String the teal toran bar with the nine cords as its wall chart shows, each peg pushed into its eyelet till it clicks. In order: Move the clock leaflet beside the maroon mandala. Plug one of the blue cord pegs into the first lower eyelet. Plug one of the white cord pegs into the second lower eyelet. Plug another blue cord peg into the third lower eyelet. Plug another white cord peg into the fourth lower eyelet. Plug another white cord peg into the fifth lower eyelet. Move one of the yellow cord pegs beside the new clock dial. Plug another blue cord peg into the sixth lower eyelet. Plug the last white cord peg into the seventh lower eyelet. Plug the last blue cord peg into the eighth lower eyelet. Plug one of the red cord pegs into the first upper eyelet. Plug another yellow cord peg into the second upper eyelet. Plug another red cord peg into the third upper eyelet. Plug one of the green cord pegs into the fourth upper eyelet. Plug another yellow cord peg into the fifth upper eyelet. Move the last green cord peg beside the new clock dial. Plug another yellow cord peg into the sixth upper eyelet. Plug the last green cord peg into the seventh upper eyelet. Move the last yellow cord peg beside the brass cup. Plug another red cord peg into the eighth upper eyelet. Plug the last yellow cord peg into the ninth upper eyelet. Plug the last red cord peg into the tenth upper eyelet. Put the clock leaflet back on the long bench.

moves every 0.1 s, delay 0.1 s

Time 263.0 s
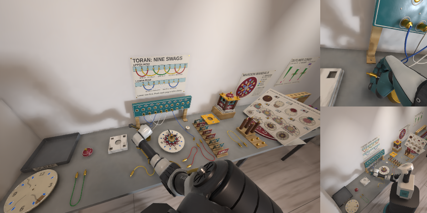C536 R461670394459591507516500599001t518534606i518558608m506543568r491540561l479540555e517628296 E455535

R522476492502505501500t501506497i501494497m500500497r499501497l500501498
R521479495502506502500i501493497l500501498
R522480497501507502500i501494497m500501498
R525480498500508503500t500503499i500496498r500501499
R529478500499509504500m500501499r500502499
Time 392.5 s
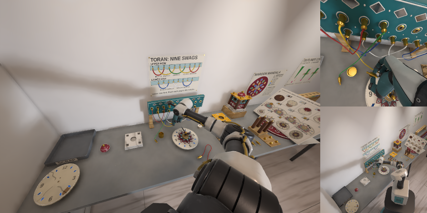C536 R527645396465588467518541589002t517534606i519557608m506545564r490542556l478541552e579587317 E455535

R509482509496529499500
R509481510497529500500
R509481511497529500500
R509480512498529500500
R508480513499530501500
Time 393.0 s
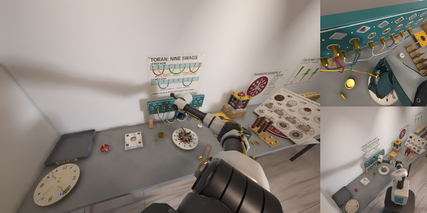C536 R531637402453586481557546567002t518534606i518557608m506545564r490543557l478541552e576586320 E455535

R508479514500530502500i501495498
R508477514501531502500
R506479515502529502500
R505482515502524502500i501495497
R502487516502517502500
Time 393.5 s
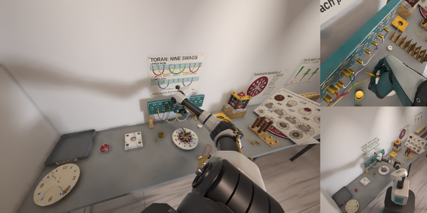C536 R535627410447585506581549532002t518534606i518557608m506545564r490543557l478541552e570588323 E455535

R498492518501510501500
R495496514
R495498507
Rt500505498i501494497
Rt500503499i501495498
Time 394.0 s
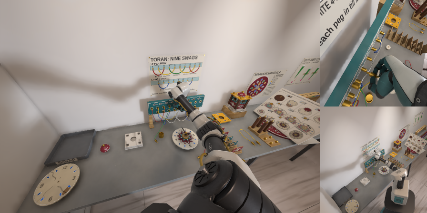C536 R535624418447583516584550519002t518534606i519557608m506545564r490543557l478541552e558592327 E455535

R501498498
hold
Rt500504498i501495497
hold
hold
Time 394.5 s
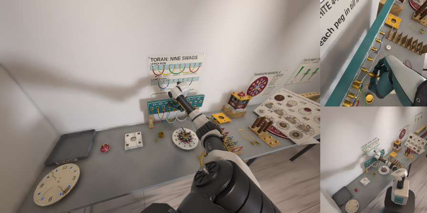C536 R535624418447583516585550520002t518534606i519557608m506545564r490543557l478541552e558592327 E455535

hold
hold
hold
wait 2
R499498503499503500500
R498498506499505500500
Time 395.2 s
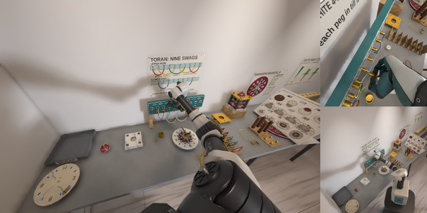C536 R535624418447583516585550520002t517534606i519557608m506545564r490543557l478541552e558592327 E455535

R496499508498505500500
R496499507
R497498505
R499498504
R499498503
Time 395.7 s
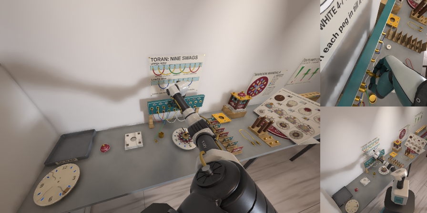C536 R534624422448584517585550514002t517534606i519557608m506545564r490543557l478541552e549592331 E455535

R498498503
R498497503
R499498502
R499498501
Rt501504498
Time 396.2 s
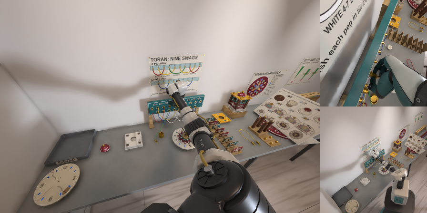C536 R534624424448584517585550514002t517534606i519557608m506545564r490543557l478541552e545591332 E455535

Rt502505498i501494497
Rt502506497i501493496
Rt501507497i501492495r500500499l500501499
R500498497t502508497i502491495m500501499
R502498495500501500500t502509496i502490495
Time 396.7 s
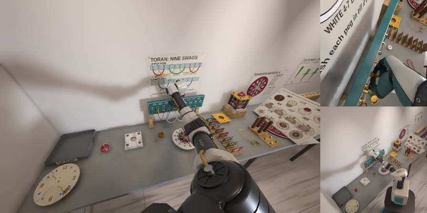C536 R533624424448584517585550514001t517534606i518557608m506545563r490543556l478542551e544591333 E455535

R503498492t501507497i501492496
R503498489t500504498i500495497
R503498489t501503499i501496498
hold
Rm500499501r500500501l501500501
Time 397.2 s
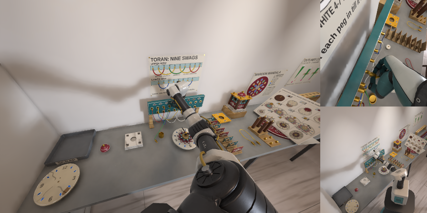C536 R535625421448584517586550513002t518534606i519557608m506546563r490543556l478542551e549592330 E455535

hold
hold
hold
R500497498
R501497498
hold
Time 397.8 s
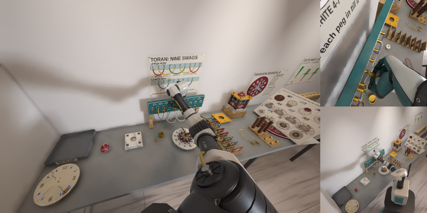C536 R535625421448584517586550513002t518534607i519557608m506545563r490543557l478542552e550592330 E455535

hold
hold
R499499501500498500500
R497500503500497500500
R496500505500497500500
R496499504
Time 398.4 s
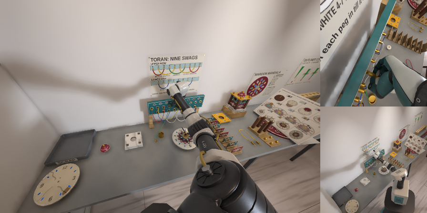C536 R534625422448584516585550515002t518534607i519557608m506545563r490543557l478542552e549592331 E455535

R498498503
R499497502
Rt501505498i501494497
Ri501493496r500500499
Ri500494497m500501499l500500499
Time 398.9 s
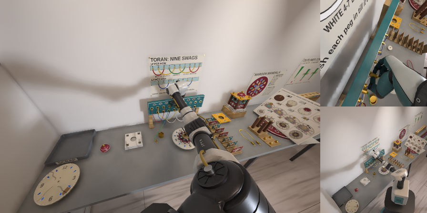C536 R534625424448584515585550516002t518534606i519557608m506545563r490543557l478542552e545591333 E455535

Ri501493496
Rt501507497
Ri502492496
R499499498t501509496i502491495
R501498495
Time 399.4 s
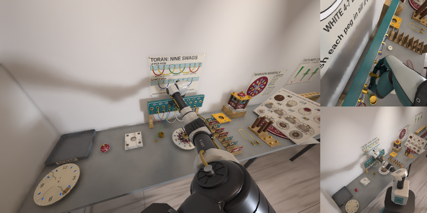C536 R534625424448584515585550516002t517534606i519557608m506546563r490543556l478542551e545591333 E455535

R502497491
R503497489t501507497
R502498489t501504498i499494497
R501498493t501503499i499495498
hold
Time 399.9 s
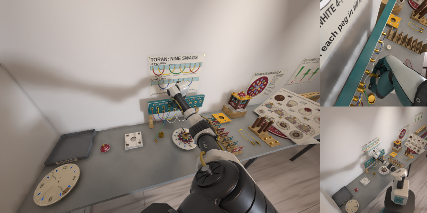C536 R535625421448584516585550516002t517534606i519557608m506546563r490543556l478542551e550592330 E455535

Rm500499501l500500501
Rt501504498i501495497
hold
hold
R502499489500498500500
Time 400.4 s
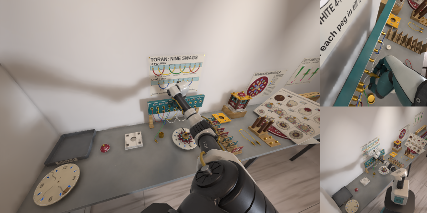C536 R535625421448584515585550516002t518534607i518557608m506545563r490543556l478542551e551592330 E455535

R503501480500495500500
R502505474498488499500
R499509474497481499500t500505498
R495514476496476499500t500506497i501494496l501500500
R493517478497473500500t500505498i501494497m500501499
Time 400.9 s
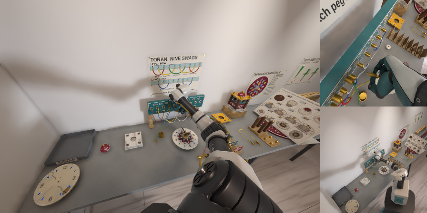C536 R535628412447585504582550529002t518534607i518557608m506544563r490543556l478542552e563592325 E455535

R492518480498472501500t501504498i501495497
R492518481499471501500
R491518482500471502500t501505498i501494497
R490518483501471503500t500504498i501495498
R489518485503471505500m500499501
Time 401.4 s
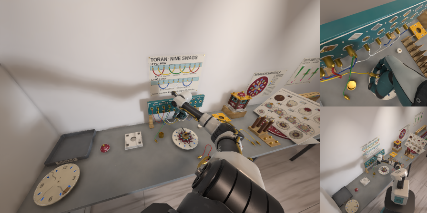C536 R531637402450584478559552562002t518534607i518557608m506545563r490543556l478542551e572589321 E455535

R489518487504471505500t500505498i501495497
R490517489506472506500t500506497i501493496
R489517489507473506500t500505498i501494497m500500499
R489517490509473507500i501495497
R489518490510473507500i501494497
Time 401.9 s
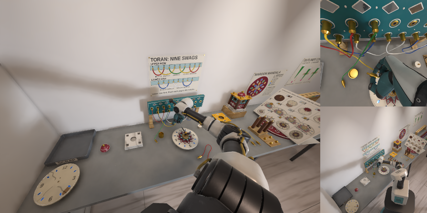C536 R526647396457582463520549585002t518534606i518557608m506545563r490543556l478542551e577589318 E455535

R490518489512473507500t501504498i501495497
R489519487513473507500t501505498i501494497
R489521484515472508500t501506497i501493496
R488523481517471508500t501507497i502492496
R488523477518471508500t501508496i502492495l500500499
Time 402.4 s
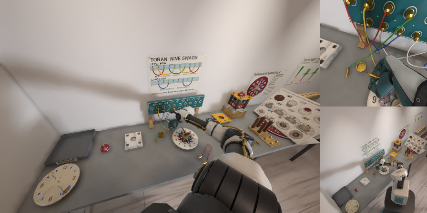C536 R521657391465586463474529592002t518534606i518557608m506545562r490543556l478542551e579590314 E455535

R487523475517473507500t501509496i502491495
R487521474515478506500
R487519475512483504500t501508497i501492496
R485515478509489503500t501505498i500495497
R483513481505494502500t501504498i500496498
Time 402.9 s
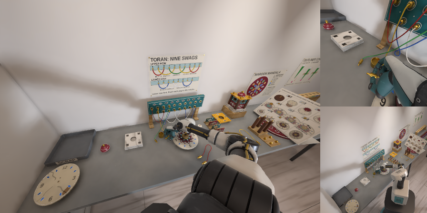C536 R515668380469591472440503580002t518534606i519556608m506545562r490543556l478542551e582594309 E455535

R483512483m500500501l501500501
R484512485
R485513487500500500500t500504498
R486513489
R490508493
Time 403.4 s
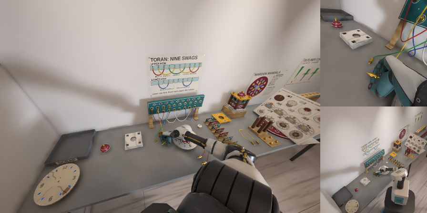C536 R508675373468591474437500578002t518534606i519557608m506545563r490543556l478542551e580603303 E455535

hold
R499499499
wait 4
R499498500
hold
R499499500
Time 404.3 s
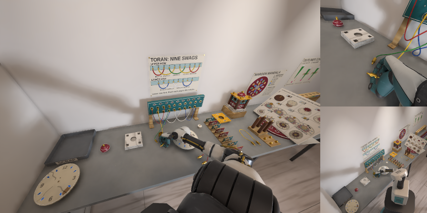C536 R507676372468591474437500578002t518534606i519557608m506545563r490543556l478542551e578606302 E455535

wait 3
Rm500500501r500500501l501499501
Rt500500499i500501499m500499505r500500503l501498504
Rt500496500i499507500m500498508r500498508l501497504
Rt500494501i499508500m500499508r500499506l500499504
Rt500494502i499508500m500498504r500499503
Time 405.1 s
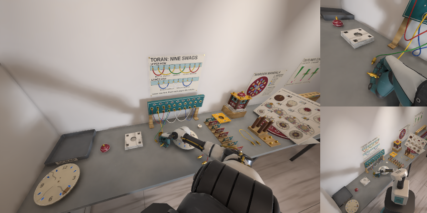C536 R507677372468591474437500578003t518533606i518559608m506543568r490542560l479540554e577606302 E455535

Rt500497500i500503500m500500502r500500502l500500502
Ri500501500m500501502r500500502
Rt500501499l500500502
Rr500500502l500500502
Rr500499501
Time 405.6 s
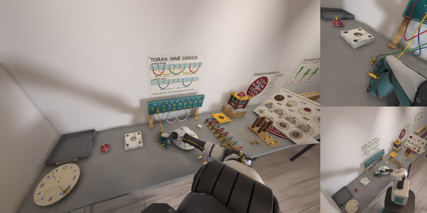C536 R507677372468591474437500578012t518528606i518566608m506543574r490541565l479539558e577606302 E455535

R499497500r500499501
R500495501
R500493502501500500500
R501493502
hold
hold
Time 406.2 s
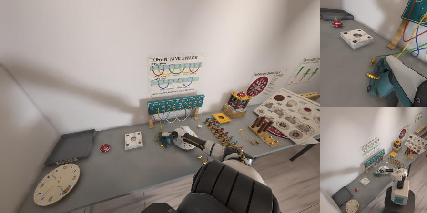C536 R507675373468591475437500578011t518528606i518566608m506544574r490540566l478539559e578605302 E455535

R499498499
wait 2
R499502497500502500500
R500505496499504500500
R500506496499504500500
R499504498
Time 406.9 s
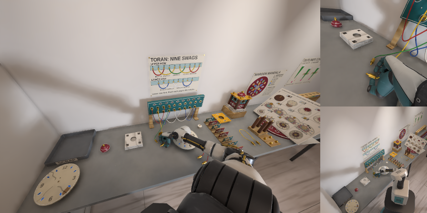C536 R507676373468591475439500579011t518528606i518566608m506544574r490540566l478539559e579605301 E455535

hold
hold
hold
Rt500505500i500495500
hold
Ri501495500
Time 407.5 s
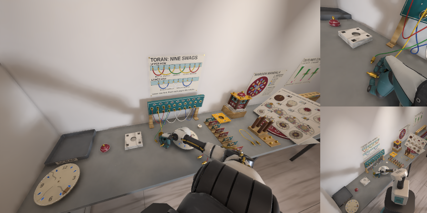C536 R507677372467591475440500580010t518529606i518565608m506544574r490540566l478539559e578607301 E455535

Ri501495500
Ri501495500
Rt500501500i500495500
Rt500500499i500498499
Rt500505498i501494497m500500498r500500498l500500499
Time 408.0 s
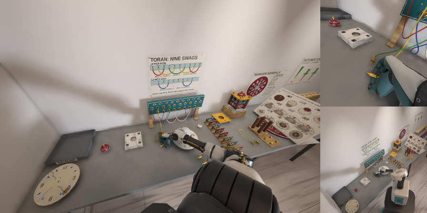C536 R507677372467591475440500580003t518533607i519558608m506544574r490540566l478539559e578607301 E455535

Rt501509496i502491495m500500497r500500497l501500497
Rm500500497
R500496499t500505498i500495498m500500497r500500497
R502488501t500504498m500500497r500500497l501500498
R504477503m500500497l500500498
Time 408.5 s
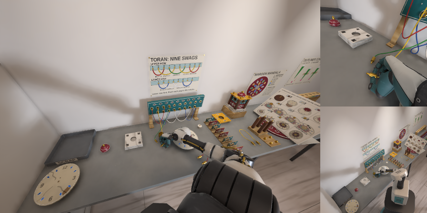C536 R507677372467591475440500580001t518534606i519557608m506544570r490540563l479539556e578606301 E455535

R506471503498502499500m500500497r500500497l500500498
R507470502495505498500m500500497l500500498
R511475501489510495500
R514480501483516493500t500505498i501494497m500501497r500501498l500501498
R516481506480523491500
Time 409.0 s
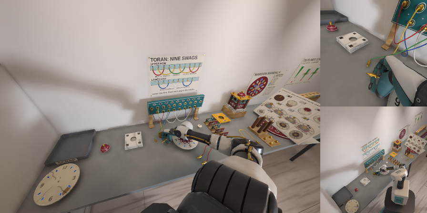C536 R511666374468590471445507584001t517534606i518557608m506544566r490540559l479539553e585593306 E455535

R516478512480528490500i501495497
R516472521483532490500t501505498i501494497r499501499l500501499
R515468527485536491500t501506498i501493497
R514466532489539492500t501507497i501492496m500500499r500501499l500501499
R514467534492541494500t501508496i502491495r500501499
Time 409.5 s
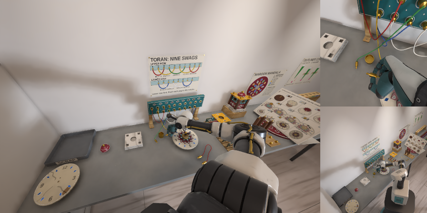C536 R518655380464584461490539592002t517534606i518557608m506545564r490541557l478541552e586580314 E455535

R515467534495542496500t501509496i502491495
R515468533496542498500t501510495i502490494r500501499
R516469530498540500500
R515471527499538501500
R516473524500536501500
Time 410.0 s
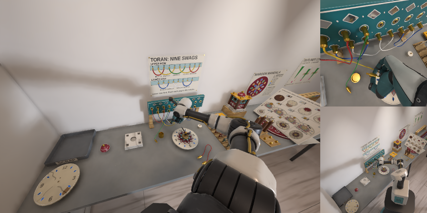C536 R525640397448583483550547573001t517534606i518556608m506545563r490543556l478542551e583578318 E455535

R515474521501535502500
R516474520502534503500
R515474520503533503500
R513478519503528503500t501507497i501493496
R509484518503521503500t501506498i501494497
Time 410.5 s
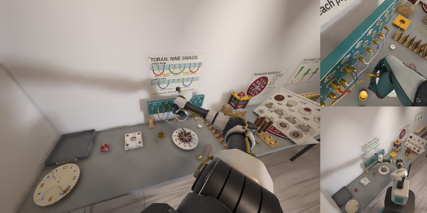C536 R533628409444581516580548535001t517534606i518556608m506545563r490543556l478542551e579580320 E455535

R503490518502512502500t501507497i501493496
R497495516t501505498i501495497
R494498510
Rt501506498i501494497
Rt500505498
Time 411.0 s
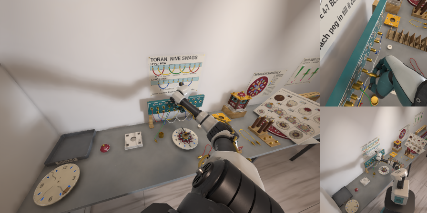C536 R535624418446579529584550520002t517534606i518557608m506545563r490543556l478542551e568590323 E455535

Rm500500501
hold
Rt501505498
hold
hold
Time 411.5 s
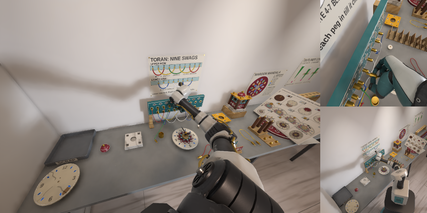C536 R535624418446579529584550520002t517534606i518557608m506545564r490543556l478542551e567591324 E455535

hold
hold
R500498503499503500500
R499499507498505499500
R497500509498505499500
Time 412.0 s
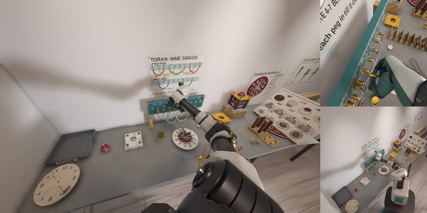C536 R535624419447579529585550519002t517534607i518557608m506545564r490543556l478542551e566591324 E455535

R497500508499504499500
R498499506
R498498504500501500500
R498498503
R499498504
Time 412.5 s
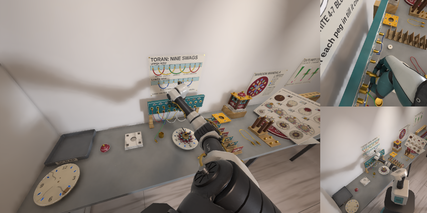C536 R534625423449580530586550513002t517534607i518557608m506545564r490543556l478542551e556594327 E455535

R499498504
R498498503
hold
Rt501506497
Rt501507497i501493496m500500499
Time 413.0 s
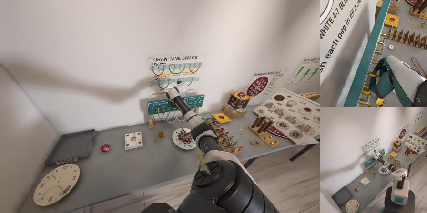C536 R534625425449580530586550513002t517534606i518557608m506545564r490543556l478542551e552594329 E455535

Rt502508497i502492496
Rt502509496i502491495
Rt502510496i502490495
R499498500t502510495
R499498501
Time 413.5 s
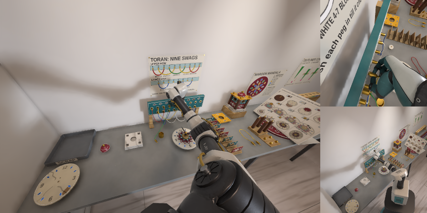C536 R534625425449580530586550513001t517534606i519557608m506545563r490543556l478542551e552594329 E455535

R499498501i502490494
hold
R499498500
hold
hold
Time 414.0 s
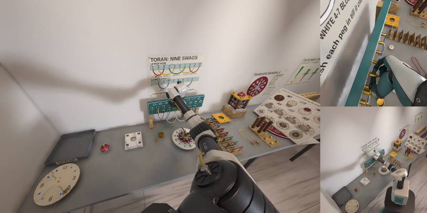C536 R534625426449580530586550513001t517534606i520557608m506545563r490543556l478542551e551594329 E455535

R498498502
R498498504
hold
R498498503
hold
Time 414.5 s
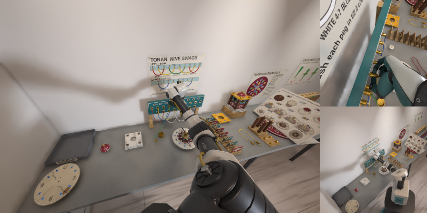C535 R534625427449580530586550513001t515535606i520557608m506545563r490543556l478542551e549594330 E455535

hold
R499498500t503507497i500492496
R500498498t502502499i500497499
Rt500499500i500501500
R500499496t500497500i501503500
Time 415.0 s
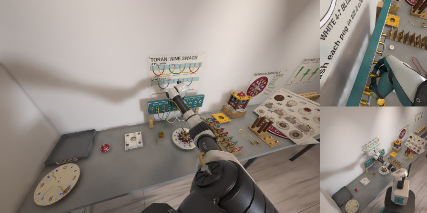C536 R534624426449580531586550513001t515534606i520557609m506545563r490543556l478542551e550594330 E455535

R501499491t500496501
R502499485
R502499481t500500499i499503500m500500501r500500501l500500501
R501500482t501502499m500499505r500499502l500499504
R501500488i498502499m500498507r500498506l500499503
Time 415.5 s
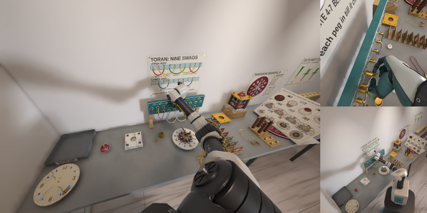C536 R534625421449580531586549513007t515531606i520561609m506545563r490543557l478542551e557594326 E455535

R500499494t502501500m500499507r500499504l501498505
Rm500500506l500500503
Rt501500501m500501504r500500502l500500503
Rm500500503l500500502
Rm500500502r500500502
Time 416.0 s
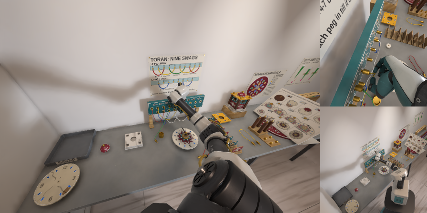C536 R534625419449580530586550513005t517532606i518562608m506543573r490541562l478540557e562594325 E455535

Rr500500502
Rt500505500i500495500r500499503l501499502
R500498499
Ri500495500
Ri500495500
Ri500495500
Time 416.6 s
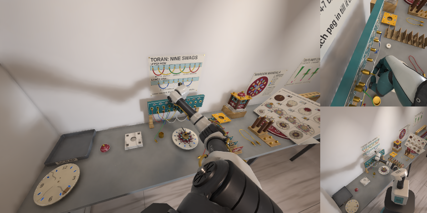C536 R534625419449580530586550513000t517537607i518557608m506543574r490540566l479539560e561594325 E455535

Rt500496500i500495500
Ri501495500
Ri501495499
Ri501495499
R499498499t500504498i500498498l500500499
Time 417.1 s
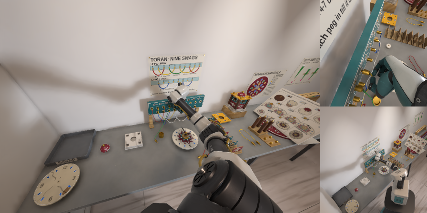C536 R534625419449580530586550513000t517534607i520550608m506543574r490540566l479539560e561594325 E455535

R499498501t501509496i501495496m500500497r500500498l500500498
R498497504t502513494i502491493r500500497l501500497
R498496506t502513494m500500497
R497496509i502490493m500500497r500500497l501501497
R497497510m500500497r500500497
